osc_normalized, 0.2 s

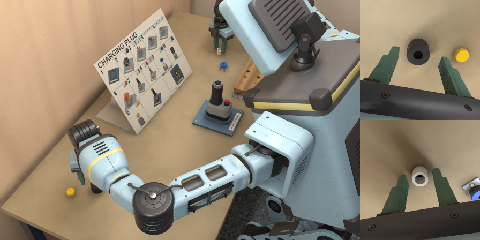R 615 -348 27, -1 -1 -100, -97 24 0, 38. L 496 510 61, 1 0 -100, 69 73 0, 62. Base. Camera -183 931 1091, 44 -55 -71, -78 -63 0

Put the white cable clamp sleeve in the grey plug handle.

[0.000, 0.000, 0.000, 0.000, 0.000, 0.000, 1.00, 0.000, 0.000, 0.000, 0.000, 0.000, 0.000, -0.12, 0.000, 0.000, 0.000]
